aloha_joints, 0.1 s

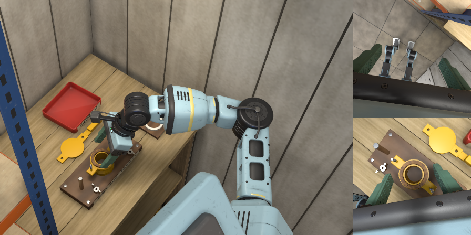R joints -1 94 34 104 100 -64 -13, 506 -478 940, 42 22 -88, 48 -88 1, 77. L joints 146 6 -86 88 -64 97 -96, 430 -40 1075, 0 0 -100, 0 -100 0, 110. Torso joints 357. Base. Camera 238 244 2231, 5 -57 -82, -97 -21 8
[2.554, 0.113, -1.509, 1.544, -1.126, 1.687, -1.671, 1.00, -0.013, 1.642, 0.600, 1.818, 1.748, -1.117, -0.233, 0.70, 0.357, 0.000, 0.000, 0.000]

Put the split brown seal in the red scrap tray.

[2.554, 0.112, -1.509, 1.544, -1.126, 1.687, -1.670, 1.00, -0.016, 1.646, 0.599, 1.813, 1.752, -1.117, -0.234, 0.70, 0.357, 0.000, 0.000, 0.000]
